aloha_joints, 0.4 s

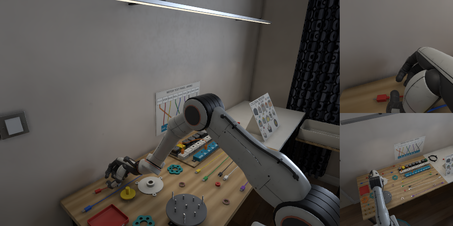R joints 12 56 90 -29 -37 90, 856 -25 39, 44 59 -67, 84 -53 9, 12, tips 24 43 155, 25 91 157, 9 62 106, -14 57 93, -31 55 84. Torso joints 536. Base. Camera 106 465 717, 56 -75 -35, -80 -60 1
[0.209, 0.982, 1.576, -0.510, -0.647, 1.566, 0.09, 0.024, 0.043, 0.155, 0.025, 0.091, 0.157, 0.009, 0.062, 0.106, -0.014, 0.057, 0.093, -0.031, 0.055, 0.084, 0.536, 0.000, 0.000, 0.000]

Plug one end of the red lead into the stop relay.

[0.239, 1.008, 1.441, -1.058, -0.604, 1.952, 0.09, 0.024, 0.043, 0.155, 0.025, 0.091, 0.157, 0.009, 0.062, 0.105, -0.014, 0.057, 0.094, -0.030, 0.055, 0.084, 0.536, 0.000, 0.000, 0.000]
